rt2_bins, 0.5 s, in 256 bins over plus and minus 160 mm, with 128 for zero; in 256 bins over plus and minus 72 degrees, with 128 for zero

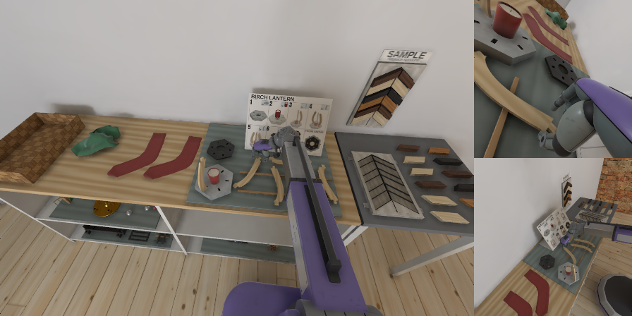R 739 152 55, 1 4 -100, 35 94 4, 21, tips 15 20 122, 15 75 123, 6 36 86, -9 31 78, -18 32 70. Base. Head 7 49. Camera 34 181 852, 65 8 -75, 12 -99 0

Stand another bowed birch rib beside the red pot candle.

0 128 129 115 128 128 129 195 128 128 128 128 128 128 128 128 128 128 128 128 128 128 128 128 128 128 128 128
